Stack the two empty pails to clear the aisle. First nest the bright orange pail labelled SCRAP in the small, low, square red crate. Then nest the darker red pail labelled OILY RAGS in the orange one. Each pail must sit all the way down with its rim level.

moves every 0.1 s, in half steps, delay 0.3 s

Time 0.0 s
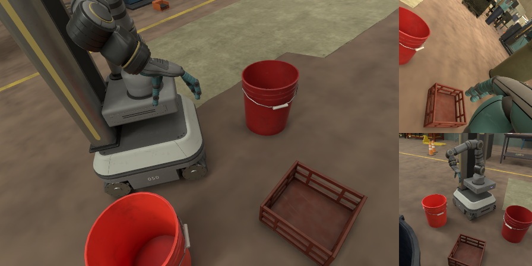C544 R474577360500600500599500516081t513490603i518589604m503590605e431516427

hold
Rt500506501i500494501m500494500
R497504497500502500500t500511501i500489501m500488500
R484512490501506498500t500511501i500488501m500488500
R470524481501512496500t500511500i500490500m500489500
R449538470501518492500t500511501m500497500
R431554459501524490500t500501500i500500499m500498500
R414566449500528487500t500504500i500498500m500498500
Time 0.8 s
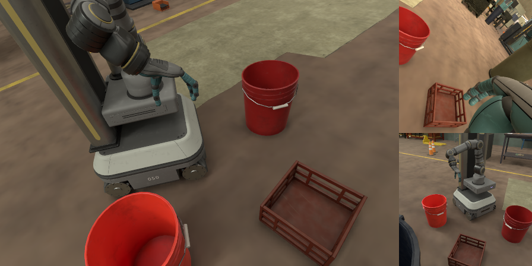C544 R473578359500600500599500515067t513499605i518578606m503579605e431516427

R405574444500530487500t501517498i500489500m500493499
R398578440499530485500t500500499i500499500m500498500
R394582438499530485500i500502500
R394582438497530484500
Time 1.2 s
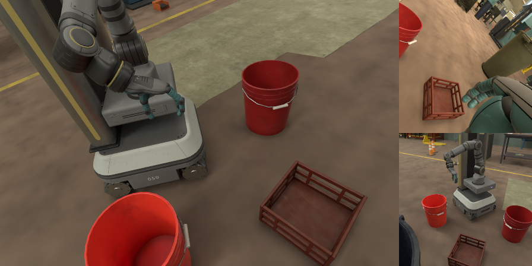C544 R464585354505600501600495505056t513506605i518574605m503575605e430517424

R394582438496532486500
R394582438496532486500
R394582438496532486500
R394582440494530485500
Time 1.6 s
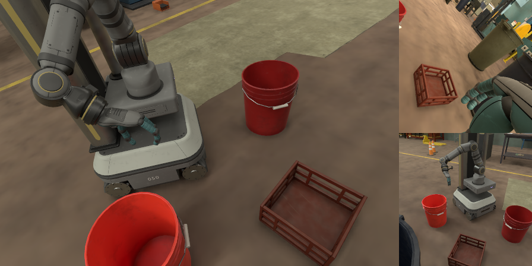C544 R449597344514599499598486489052t513508604i518572605m503572605e428521414

R394582440494530485500
R394582440492530487500
R394582438492532487500
R398580441492532487500
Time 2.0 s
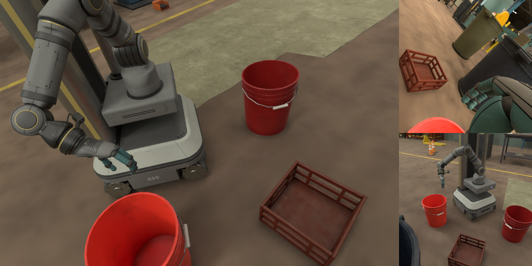C544 R433610334521598495594478473054t513506604i518572605m503572605e423528402

R403576443491532489500
R413568451493530489500
R428558458494526492500
R447542469496520494500
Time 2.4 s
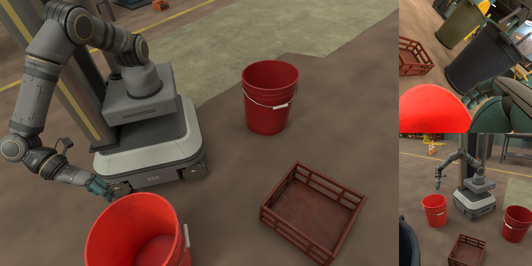C544 R417622324527595487586470459054t513506604i518572605m503573605e414540391

R467526480495514496500
R482512490
R491504495498504499500
hold
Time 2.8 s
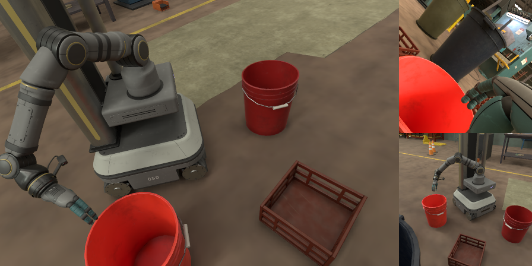C544 R404632317530593480577464448054t513506604i518572605m503573605e406551387

hold
hold
hold
hold
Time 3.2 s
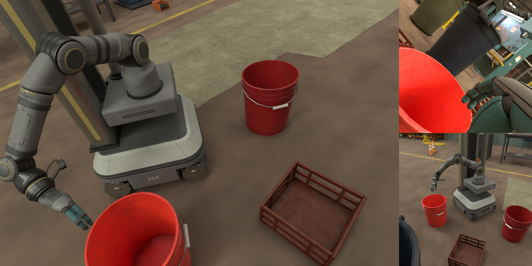C544 R402634316530593478575462446054t513506604i518572605m503573605e405553386

hold
R502498501
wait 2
R502502501t500505501i500497500m500497500
R502506501t500507501i500495500m500495500
R501520503t500506500m500495500
R501536503t500504500i500495500m500495500
R501560503t500504500i500495500m500495500
R502578501t500504500i500495500m500495500
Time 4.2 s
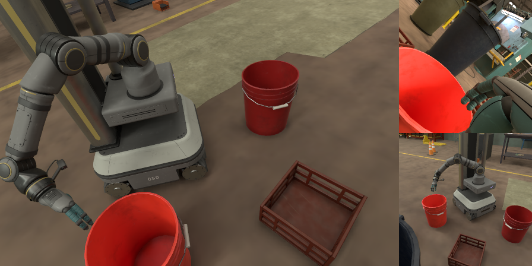C544 R402634316530593478575463446046t513511605i518569605m503569605e405553386

R502592501t500504500i500495500m500495500
R503594499t500504500i500494500m500495500
R503584499t500504500i500494500m500495500
R505570498t500504500i500494500m500495500
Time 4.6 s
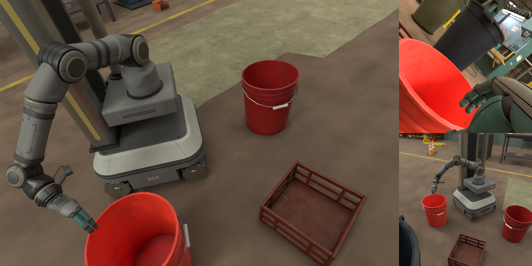C544 R402643316530593478575463446036t513515605i518563606m504563605e404558385

R505548498t500505500i500494500m500495500
R505528498t500505500i500494500m500495500
R503512499t500505500i500494500m500495500
Rt500505500i500494500m500500499
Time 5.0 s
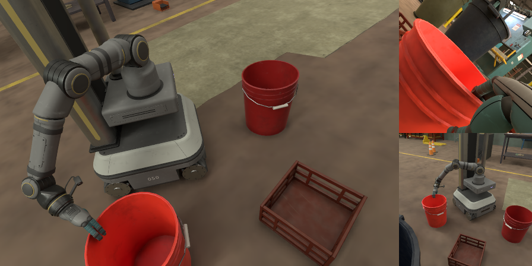C544 R403656316530593478575463446025t513520605i518556606m504557605e401568382

Rt500505500i500494500
Rt500505500i500495500
Rt500505500i500500499
Rt499505499m500501500
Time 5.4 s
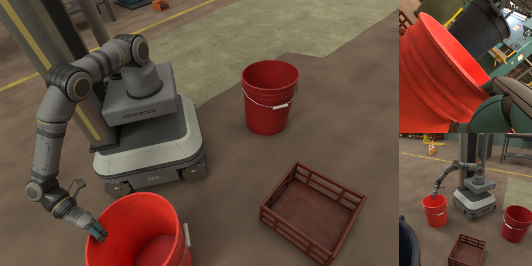C544 R403659315530593478575463446015t513526605i518549606m504556605e401571382

Rt499505500
Rt500505500
Rt500504500i500501500
Rt501506498i500496499m500498500
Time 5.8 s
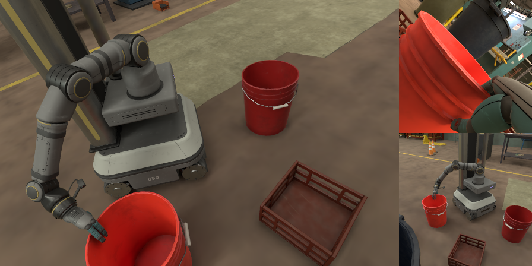C544 R403659315530593478575463446009t513531604i518548605m504557605e401571382

Rt503520490i499486495m500493498
Rt505531480i498478489m500487495
Rt506533477i498477487m500487494
R500496500t507532478m500487495
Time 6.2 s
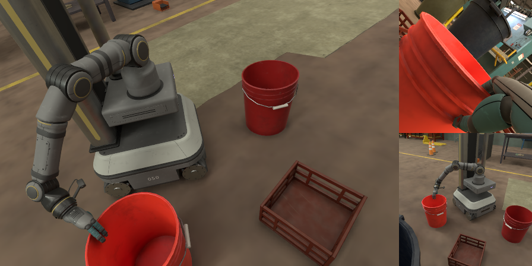C544 R403659315530593478575463446005t513535604i518548605m504557605e401571382

R500488500t507530481i498480489m500489496
R500472500t506523487i498484492m501492497
R500450500t506526485i498483491m501492497
R500426500t507530481i498481489m501490496
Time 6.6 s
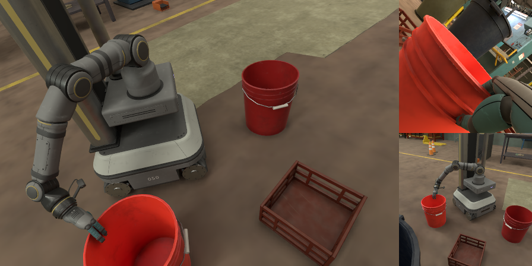C544 R403659315530593479576464446000t511538603i518545604m503554604e401571382

R502410501t508534477i498480488m500490495
R502408501t510535476i498482490m500491496
R501412503t512535476
R499434502
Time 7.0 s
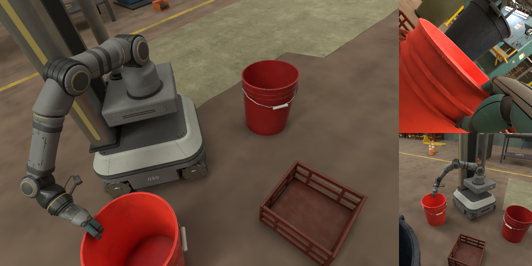C544 R403653315528594479576465445000t509536603i518542603m504552604e402566382

R500456500
R502476501
hold
hold
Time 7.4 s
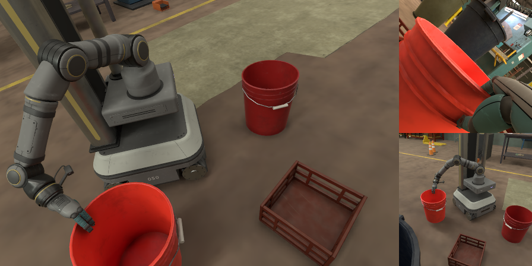C544 R403641315528594479576465446000t508536603i517543603m504552604e404556385

hold
Rt513535476
R499494502498500493500
hold
hold
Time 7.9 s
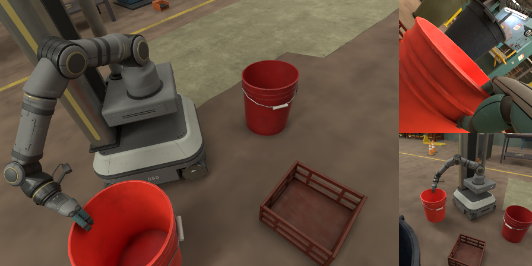C544 R403639315528594479576465446000t509536603i517543603m504552604e405555385

R502492501498500493500
R504484501t514535475i499482489
R512466502
R520442503498498493500
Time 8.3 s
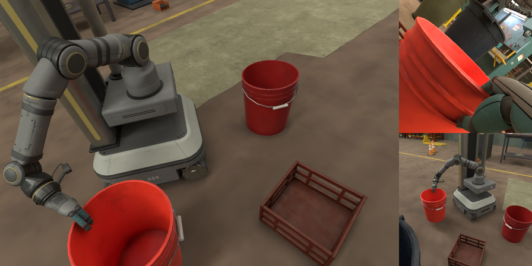C544 R403639315529593479576464446000t509536603i517543603m504552604e405555385

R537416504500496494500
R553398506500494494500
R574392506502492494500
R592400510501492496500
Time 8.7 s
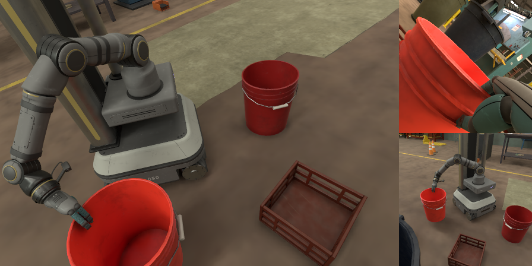C544 R404636316529593479576464446000t509536603i518542603m504552604e405553386

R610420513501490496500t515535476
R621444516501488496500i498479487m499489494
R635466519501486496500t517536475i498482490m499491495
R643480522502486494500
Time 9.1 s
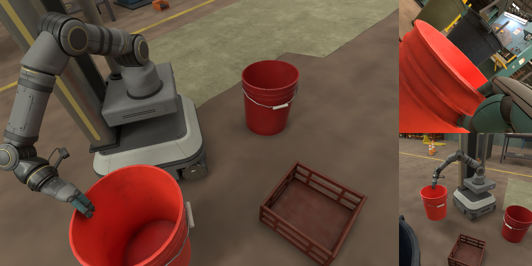C544 R414621316531593481577464448000t509538602i518544604m504553605e412542391

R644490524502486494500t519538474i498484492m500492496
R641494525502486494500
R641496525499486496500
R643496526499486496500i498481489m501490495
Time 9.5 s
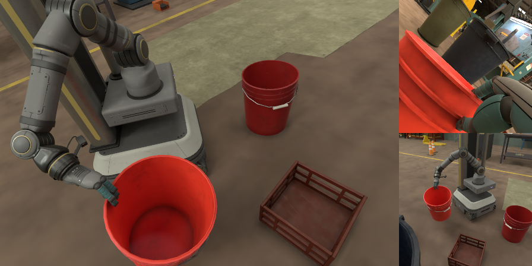C544 R433614319531594484581465453000t508535603i518542602m503553604e420534395

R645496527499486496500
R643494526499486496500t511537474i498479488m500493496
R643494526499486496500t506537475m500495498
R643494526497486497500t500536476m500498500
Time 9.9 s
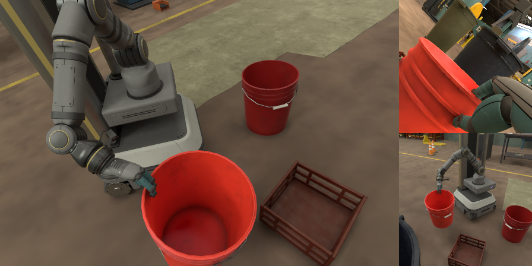C544 R453614322532594486584465458002t513534604i518545604m503552604e427531398

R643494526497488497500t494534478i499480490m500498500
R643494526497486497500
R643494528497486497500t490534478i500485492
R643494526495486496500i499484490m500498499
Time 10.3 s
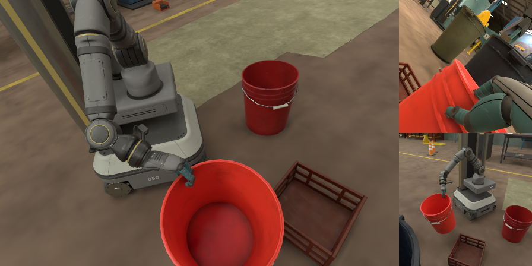C544 R478615327534594490587465465000t530537602i517543603m503546601e434531399

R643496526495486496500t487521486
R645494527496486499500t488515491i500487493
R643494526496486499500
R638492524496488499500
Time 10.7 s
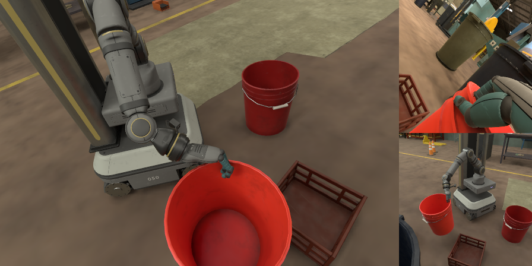C544 R500615331535593493589464471000t531553594i516536600m503544601e441533398

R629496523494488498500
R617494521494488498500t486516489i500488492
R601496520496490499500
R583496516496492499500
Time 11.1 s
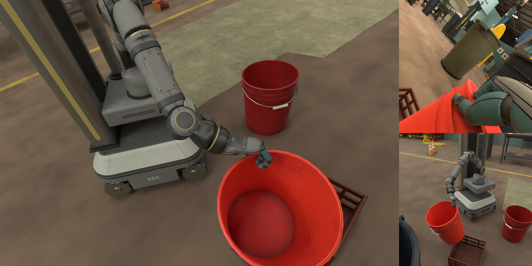C544 R522615335536593496591464477000t533553595i516535600m503543600e449537397

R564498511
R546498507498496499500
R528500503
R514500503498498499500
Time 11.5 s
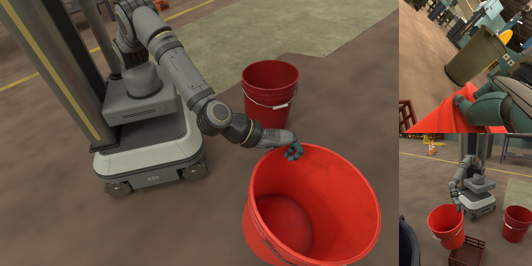C544 R539614338536593496592464483000t532554594i516535599m503543600e457543397

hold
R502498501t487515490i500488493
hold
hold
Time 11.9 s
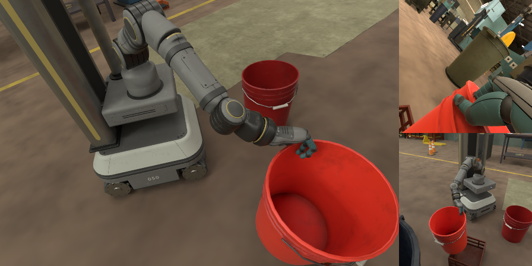C544 R545615339537593497592463484000t532554594i516535599m503543600e460545397

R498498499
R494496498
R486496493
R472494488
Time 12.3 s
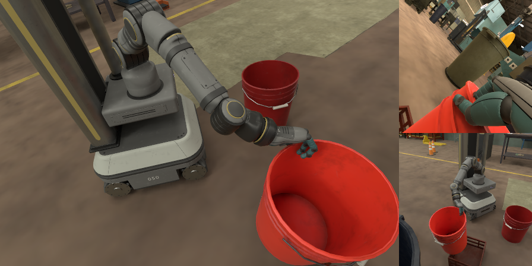C544 R545615339537593496592463485000t532554594i516535600m503543600e460546396

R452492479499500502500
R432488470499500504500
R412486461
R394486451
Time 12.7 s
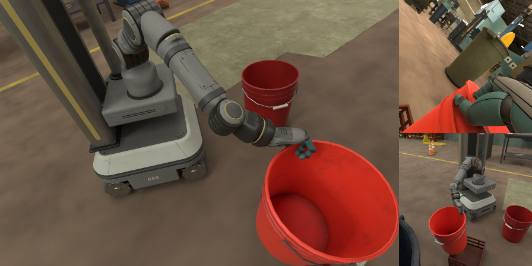C544 R543615338537593497592463485000t532554594i516536600m503543600e459545396

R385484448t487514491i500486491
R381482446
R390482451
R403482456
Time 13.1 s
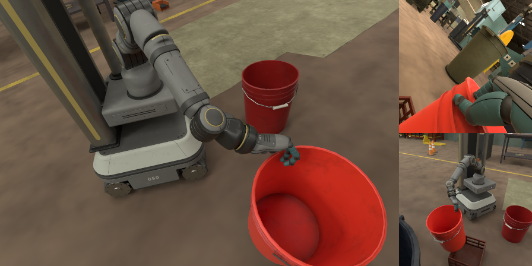C544 R532614333536593497592464484000t533554594i516536600m503543600e454543395

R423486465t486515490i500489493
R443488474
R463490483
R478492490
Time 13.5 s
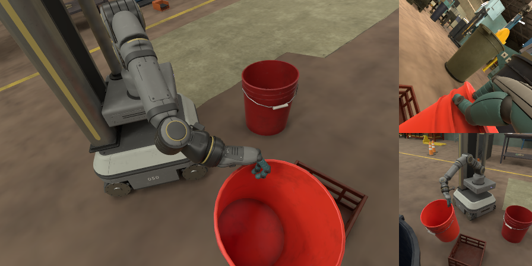C544 R514612325535594497592465484000t533553594i516534599m503543600e447542392

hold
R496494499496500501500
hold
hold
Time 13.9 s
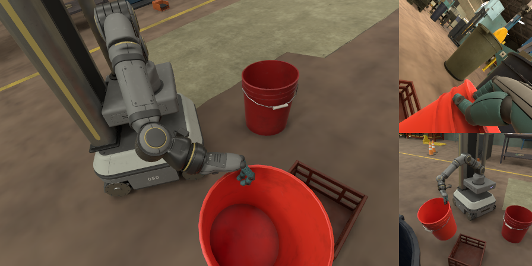C544 R507611322535594497592465484000t533554594i516534599m503543600e444542391

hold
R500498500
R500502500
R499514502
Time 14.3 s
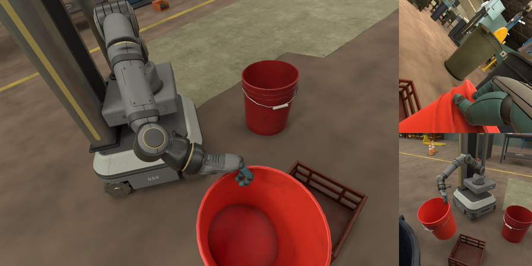C544 R506611321535594497592465484000t533554594i516534599m503543600e444542391

R499528502
R499548502
R497566501
R497578501
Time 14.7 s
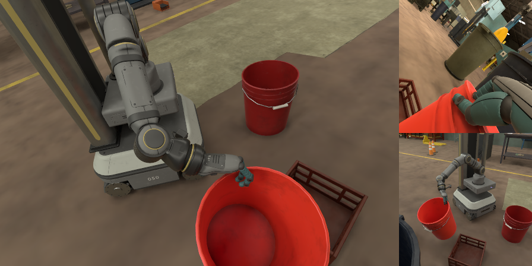C544 R506612321535594497592465484000t533554594i516534599m503543600e444542391

R497586503
R499586504
R498582506
R496572507494500500500
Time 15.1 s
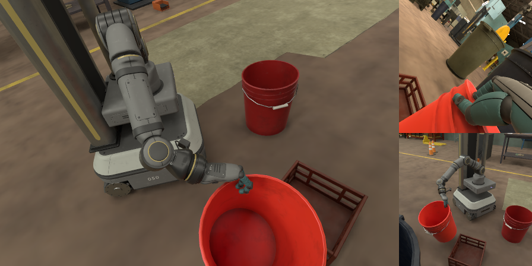C544 R506621322535594497592465484000t533554594i516534599m503543600e445546388

R494560513
R489546526490500499500
R484536541489500496500
R477534560483500494500
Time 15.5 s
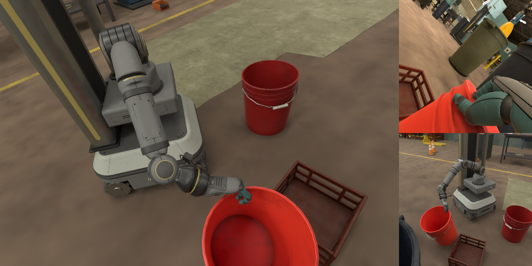C544 R506635322535594497592465485000t534554594i516534599m503543600e445553384

R471536572481500493500
R468542580479500493500
R469546578481498493500
R473544567483498494500
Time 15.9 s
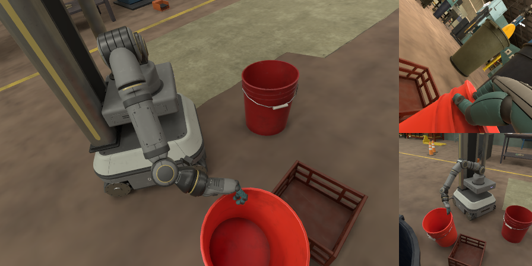C544 R504642327536593493592463486000t533554594i516534599m503543600e442554384

R479536554485498495500
R486526535
R493516521
R497508509
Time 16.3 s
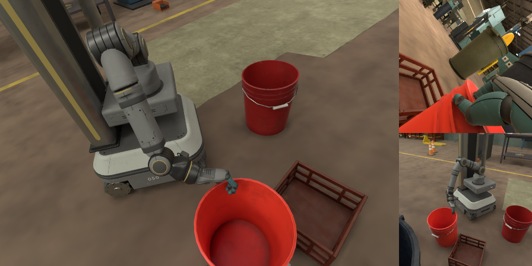C544 R499649339539591484591459490000t533554594i516534599m503543600e437551384

hold
hold
hold
R500498500502500501500t492512493i500491495
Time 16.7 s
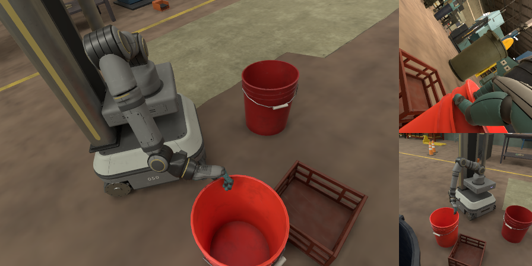C544 R497653343541589480590457492000t533554594i516535599m503543600e436552383

Rt497504498i500497498
R502496501504502501500t500499500i500501500m500501500
R502498501504506501500t499499500i500501500m500502500
R502498505508512503500t498499500i500502500m500503500
R500498506509518503500t497498500i500503500m500503500
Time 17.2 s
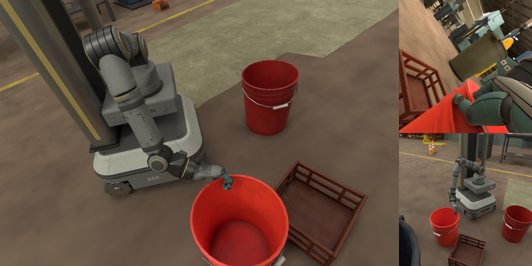C544 R497653343541589481590457491000t534553594i516535599m503543600e436552383

R499500510514522503500t495490504i499509502m500507502
R498500512516526503500t488473509i500521505m500515504
R498494512516526503500t485459509i501531505m500519505
R499486510516524503500t478451503i501529503m500523503
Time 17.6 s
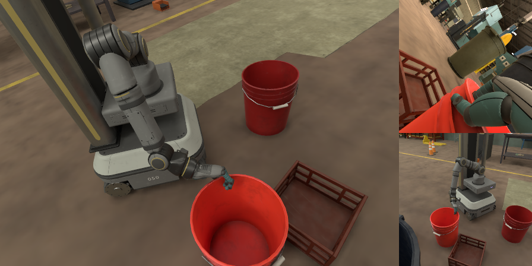C544 R497653344539590482590458486000t535551594i516537599m503545600e436551383

R499464508512518502500t478456496i502524500
R501440504508512501500t487483498i501509500m500509500
R501418503t499504501i501500500m500501500
R500410500502504501500t502513503
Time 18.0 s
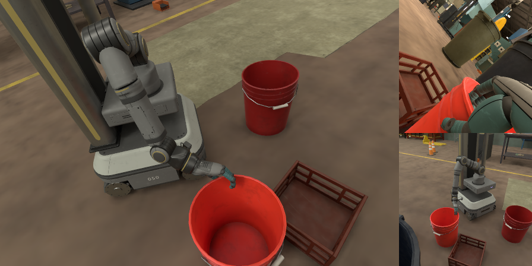C544 R497652346536592484587461470040t521514604i517566605m503565605e436548385

R497418497t505510502
R489436488t503505501
R476462471
R459482452
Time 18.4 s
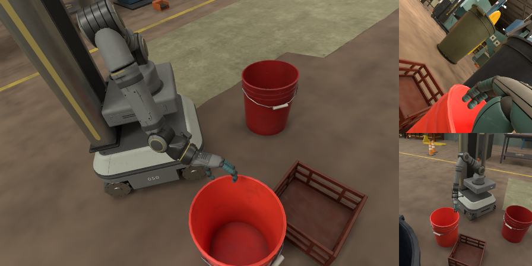C544 R497642346535593485586462464060t510501604i518574605m503573605e436540391

R438494428
R423500410
R414502400
R412504398
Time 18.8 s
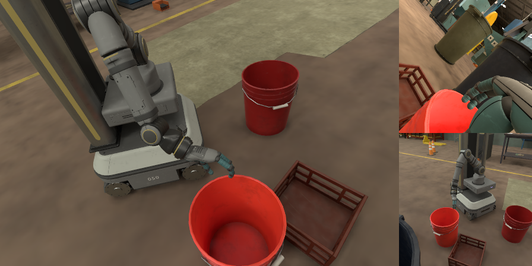C544 R494634343534593485585463464055t513506605i518573605m503573605e434535395

R421504411
R432504426
R454502450
R472500469
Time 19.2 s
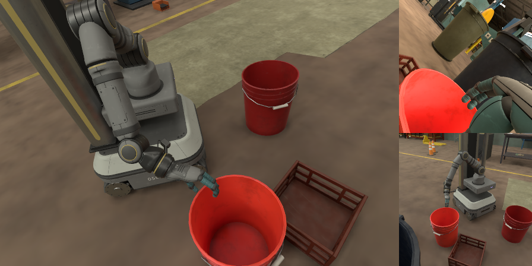C544 R482634329535593486585462464055t513506605i518573605m503573605e430540390

R488498485
hold
R499500497
hold
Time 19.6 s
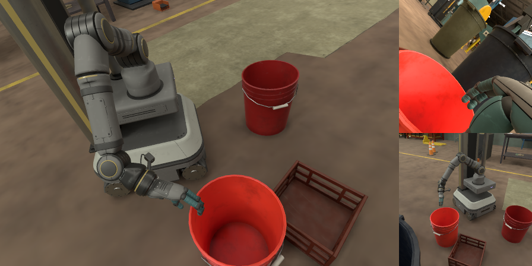C544 R473634319535593486585463464055t513506605i518573605m503573605e428545386

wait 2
R500502500t500502500i500496501m500497500
R498506499t500504500i500493501m500495500
R496520501i500494500m500495500e490514492
R494536500t499504500i500496500m500495500
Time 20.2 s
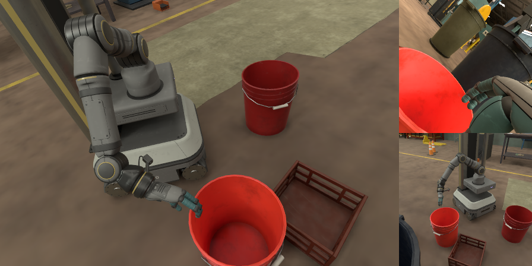C544 R472634318535593486585463464055t513506605i518573605m503573605e428545386

R494558500t499504500i500495500m500495500
R496576501t500504500i500495500m500495500
R500590500t500504500i500494500m500495500
R502592501t500504500i500494500m500495500
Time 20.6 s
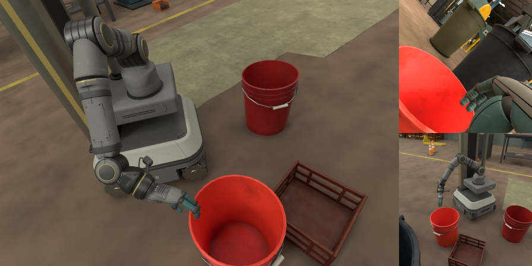C544 R472637318535593485585463464045t513509605i518567605m503567605e427547385

R504584499t500504500i500494500m500495500
R504568499t500505500i500494500m500495500
R504546499t500505500i500494500m500495500
R504528499t500505500i500494500m500495500
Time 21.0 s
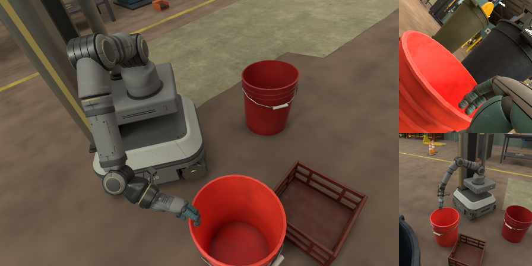C544 R471649318535593486585463464034t513514605i518560606m503561605e426556381

Rt500505500i500494500m500495500
Rt500505500i500499500m500495500
Rt500506500m500495500
Rt500505500m500499500
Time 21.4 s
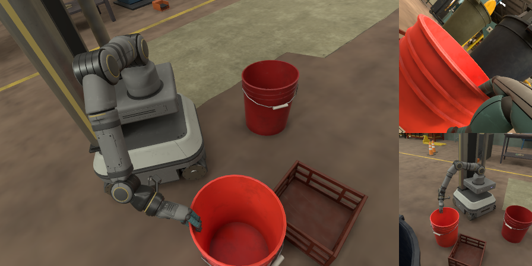C544 R472658318535593486585462464022t513519605i518553606m503555605e426563378

Rt500506500
Rt500506499m500500499
Rt500506499
Rt500505500
